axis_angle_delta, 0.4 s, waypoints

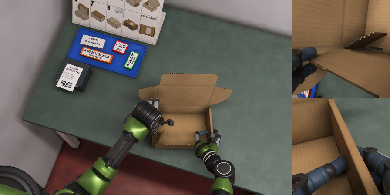R 547 -143 905, 80 5 -60, 7 -100 1, 2, tips 0 1 139, 12 19 147, -12 21 148. L 533 83 1002, 64 5 -77, -75 -19 -63, 68, tips 0 45 145, 12 -41 147, -12 -41 147. Base. Camera 140 -10 2218, 34 11 -94, 30 -95 0

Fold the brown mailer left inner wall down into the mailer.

right position: -0.1 0.1 0.0; rotation: 0.19 -0.78 -0.60 0.1; gripper: 0.0; thumb: 0.0 0.9 -0.5; index: 0.0 -1.8 -0.7; middle: 0.0 -1.8 -0.7
left position: -3.0 6.2 1.4; rotation: -0.83 -0.27 0.49 1.3; gripper: 4.6; thumb: 0.0 -1.0 -0.1; index: 0.0 0.7 -0.1; middle: 0.0 0.6 -0.1
base: 0.0 0.0 0.0
